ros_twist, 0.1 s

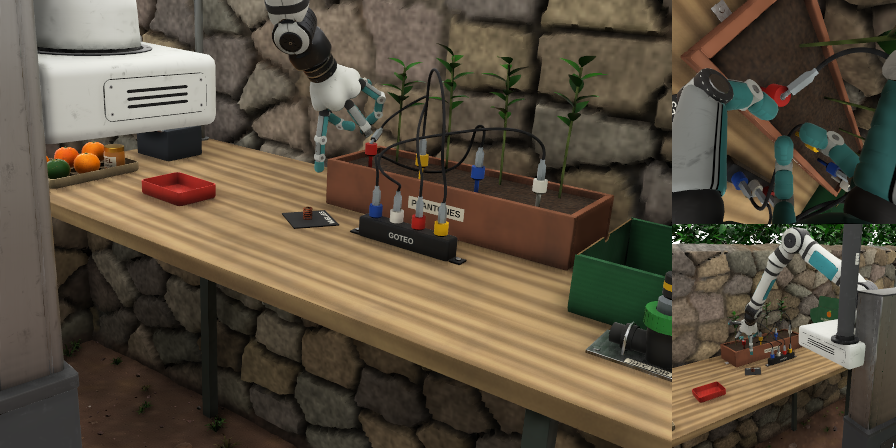R 714 205 169, 64 -7 -76, 13 -97 20, 29, tips 0 -22 133, 113 -37 129, 13 18 132, -13 18 132, -113 -37 129. Base. Camera -331 -832 476, 65 69 -33, 73 -68 4

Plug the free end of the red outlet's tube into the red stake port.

twist: {linear: {x: 0.006, y: 0.008, z: -0.003}, angular: {x: -0.02, y: -0.08, z: 0.13}}
gripper: {position: 0.028}
thumb: {thumb_x: 0.000, thumb_y: 0.000, thumb_z: 0.000}
index: {index_x: 0.000, index_y: 0.000, index_z: 0.000}
middle: {middle_x: 0.000, middle_y: 0.000, middle_z: 0.000}
ring: {ring_x: 0.000, ring_y: 0.000, ring_z: 0.000}
little: {little_x: 0.000, little_y: 0.000, little_z: 0.000}
cmd_vel: {linear: {x: 0.000, y: 0.000}, angular: {z: 0.00}}
